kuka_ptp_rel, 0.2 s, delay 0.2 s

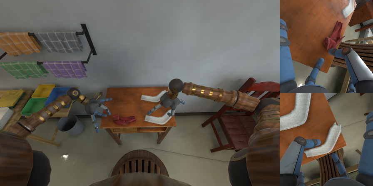R joints 60 69 -111 125 61 -87 -127, 493 -212 100, 0 0 -100, -96 -29 0, 60, tips 0 -40 179, 146 0 157, 0 40 179, -146 0 157. L joints 85 59 -111 105 -86 74 -75, 470 260 54, -17 -62 -77, -3 -78 63, 31, tips 0 25 179, 146 0 157, 0 -25 179, -146 0 157. Torso joints 407. Base. Head 0 55. Camera 100 -8 862, 58 0 -81, 0 -100 0

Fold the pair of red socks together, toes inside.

R: PTP_REL {A1 1.34, A2 0.64, A3 -0.16, A4 -0.21, A5 0.40, A6 0.62, A7 -1.50}
L: PTP_REL {A1 0.00, A2 -1.29, A3 -0.35, A4 -1.73, A5 0.87, A6 -0.03, A7 -5.38}
L: GRIP(31.5)
